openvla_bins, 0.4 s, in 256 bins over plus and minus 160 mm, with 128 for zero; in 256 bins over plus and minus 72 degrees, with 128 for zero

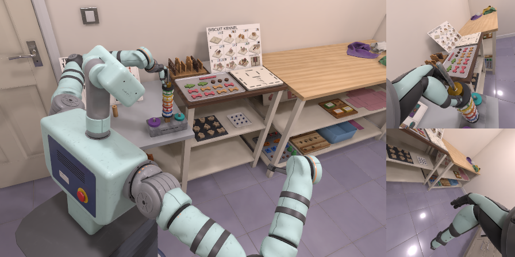R 327 190 851, -8 75 65, 62 -47 62, 81, tips 13 -10 103, 18 89 104, 3 90 105. L -126 -221 1231, 28 78 56, -31 62 -72, 17, tips 13 -18 104, 13 -59 105, 6 -36 61. Base. Camera 942, 8 -75 -65

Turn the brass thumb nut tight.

128 128 128 128 128 128 255 128 128 128 128 128 128 128 128 128 128 127 129 123 178 172 4 128 124 127 129 131 127 128 128 126 128 128 128
